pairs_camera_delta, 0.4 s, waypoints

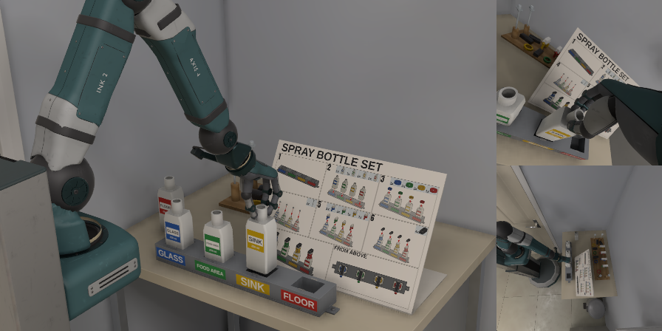R 26 96 1619, 4 92 39, 76 -28 59, 18, tips 15 29 124, 24 61 125, 7 63 126. Base. Camera 889, -4 -93 -38

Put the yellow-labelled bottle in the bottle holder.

position x=+1 y=+16 z=+7 rotation rx=+0.0 ry=+0.2 rz=+0.0 grip=-15 thumb thumb_x=+1 thumb_y=+13 thumb_z=-4 index index_x=-1 index_y=-6 index_z=-2 middle middle_x=-1 middle_y=-8 middle_z=-3 | base forward=+0 left=+0 turn_left=+0.0
